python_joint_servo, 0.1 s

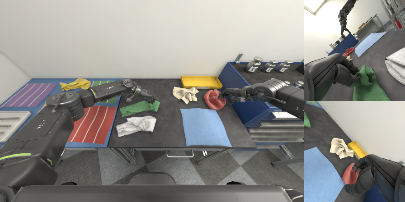R joints 110 85 -122 106 -102 41 -164, 496 -409 953, 0 0 -100, 98 18 0, 44, tips 13 11 104, 18 67 105, 3 68 105, -11 68 102, -23 70 92. L joints 72 24 -95 63 -38 47 95, 560 1 866, -1 -33 -94, 3 94 -33, 1, tips 12 -31 105, 21 -44 106, 6 -46 107, -9 -36 47, -18 -35 43. Torso joints 730. Base. Head 0 50. Camera 131 -2 1396, 64 0 -77, 0 -100 0
right.servo_j([1.916, 1.482, -2.128, 1.857, -1.776, 0.724, -2.858])
right.gripper.move(0.044)
right.move_thumb(0.013, 0.011, 0.104)
right.move_index(0.018, 0.067, 0.105)
right.move_middle(0.003, 0.068, 0.105)
right.move_ring(-0.011, 0.068, 0.102)
right.move_little(-0.023, 0.070, 0.092)
left.servo_j([1.264, 0.419, -1.667, 1.094, -0.667, 0.827, 1.665])
left.gripper.move(0.001)
left.move_thumb(0.012, -0.031, 0.105)
left.move_index(0.021, -0.044, 0.106)
left.move_middle(0.006, -0.046, 0.107)
left.move_ring(-0.009, -0.036, 0.047)
left.move_little(-0.018, -0.035, 0.043)
torso.move(0.730)
base.move(0.000, 0.000, 0.000)
head.move(-0.001, 0.874)

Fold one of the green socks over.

right.gripper.move(0.045)
right.move_index(0.018, 0.068, 0.105)
right.move_ring(-0.011, 0.069, 0.102)
right.move_little(-0.023, 0.071, 0.092)
left.servo_j([1.188, 0.458, -1.605, 1.055, -0.620, 0.849, 1.564])
left.gripper.move(0.000)
left.move_thumb(0.015, -0.048, 0.098)
left.move_index(0.017, -0.032, 0.102)
left.move_middle(0.005, -0.036, 0.102)
left.move_little(-0.018, -0.034, 0.043)
head.move(0.001, 0.874)
